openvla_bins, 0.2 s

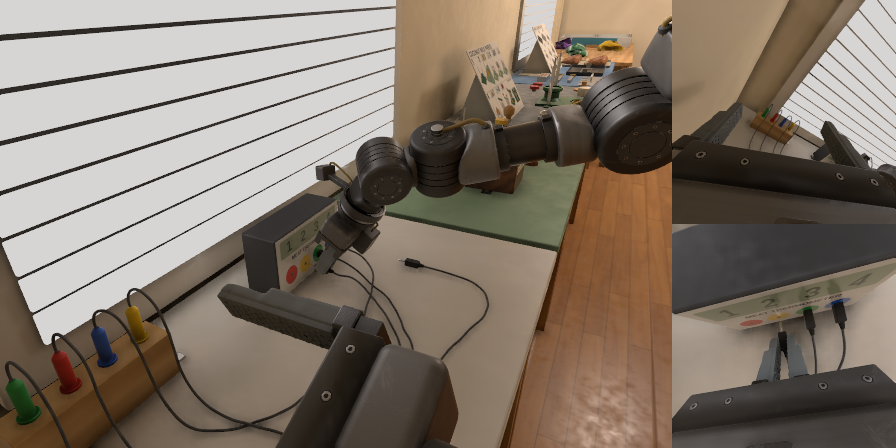R -17 66 754, -40 67 62, 52 -40 76, 11. L -78 87 214, -84 -15 52, 46 -70 54, 110. Camera 439, -4 -89 -45

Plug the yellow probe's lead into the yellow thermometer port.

127 128 129 128 128 128 0 128 128 128 128 128 128 255
